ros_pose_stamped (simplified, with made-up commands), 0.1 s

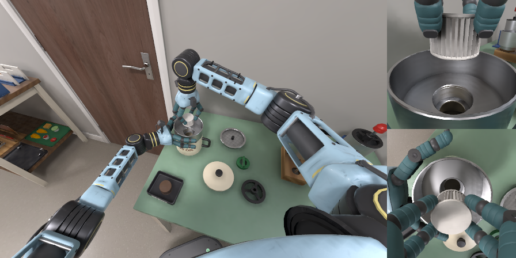R 550 -148 199, 0 0 -100, 18 -98 0, 29, tips 19 -23 131, 19 23 131, -19 23 131, -19 -23 131. L 552 -142 122, 12 -99 -9, -99 -13 1, 112, tips 19 84 120, 19 -87 118, -19 -87 118, -19 86 119. Base. Head -19 49. Camera 128 -26 636, 62 -21 -76, -32 -95 0
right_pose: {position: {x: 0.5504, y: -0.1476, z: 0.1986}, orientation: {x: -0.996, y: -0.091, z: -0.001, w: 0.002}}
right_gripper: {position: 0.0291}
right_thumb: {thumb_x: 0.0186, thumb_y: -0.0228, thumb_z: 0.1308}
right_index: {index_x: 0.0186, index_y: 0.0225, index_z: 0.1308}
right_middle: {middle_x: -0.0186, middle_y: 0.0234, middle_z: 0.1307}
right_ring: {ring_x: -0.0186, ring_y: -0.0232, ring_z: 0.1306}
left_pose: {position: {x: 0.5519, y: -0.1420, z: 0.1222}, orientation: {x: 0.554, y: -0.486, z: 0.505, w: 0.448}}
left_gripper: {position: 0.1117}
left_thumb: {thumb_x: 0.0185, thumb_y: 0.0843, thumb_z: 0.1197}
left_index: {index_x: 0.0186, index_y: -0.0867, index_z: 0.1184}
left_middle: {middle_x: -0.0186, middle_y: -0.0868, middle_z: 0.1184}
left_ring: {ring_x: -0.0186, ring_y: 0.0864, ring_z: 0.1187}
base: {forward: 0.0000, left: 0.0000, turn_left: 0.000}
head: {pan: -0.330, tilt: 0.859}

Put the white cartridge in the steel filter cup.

right_pose: {position: {x: 0.5504, y: -0.1487, z: 0.1819}, orientation: {x: -0.996, y: -0.091, z: -0.001, w: 0.002}}
right_gripper: {position: 0.0142}
right_thumb: {thumb_x: 0.0184, thumb_y: -0.0175, thumb_z: 0.1296}
right_index: {index_x: 0.0196, index_y: 0.0136, index_z: 0.1281}
right_middle: {middle_x: -0.0176, middle_y: 0.0154, middle_z: 0.1287}
right_ring: {ring_x: -0.0176, ring_y: -0.0150, ring_z: 0.1285}
left_thumb: {thumb_x: 0.0185, thumb_y: 0.0862, thumb_z: 0.1181}
left_index: {index_x: 0.0186, index_y: -0.0865, index_z: 0.1181}
left_middle: {middle_x: -0.0186, middle_y: -0.0871, middle_z: 0.1185}
left_ring: {ring_x: -0.0186, ring_y: 0.0867, ring_z: 0.1185}
base: {forward: 0.0000, left: 0.0001, turn_left: 0.000}
